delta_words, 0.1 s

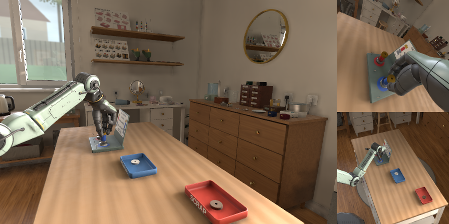R -294 262 895, 0 100 0, 25 0 97, 21, tips 17 35 148, 31 76 150, 8 74 150, -13 52 68. Base. Camera 345, 0 18 98, 100 -2 0

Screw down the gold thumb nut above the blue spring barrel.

R left 1 away 1 cw 8 close 15t507515497i499494498m500494497r500500500 B500500500
